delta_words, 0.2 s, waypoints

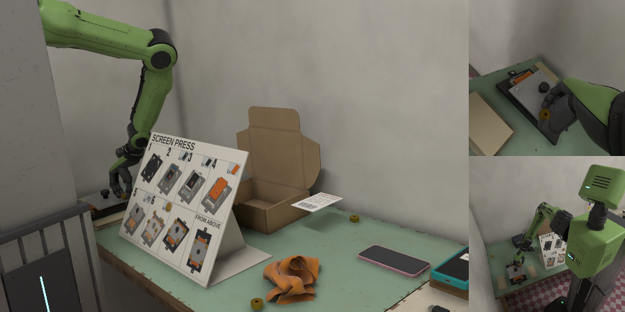R -401 479 1456, 1 100 -2, -78 2 62, 23, tips 16 28 124, 24 66 125, 6 66 125, -10 43 56. Base. Camera 528, -3 26 97, 99 10 0

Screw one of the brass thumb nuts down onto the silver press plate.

R left 1 tipnear 2 cw 15 tipright 3 close 1t500500500i500499500m500499500r500499502 B500500500
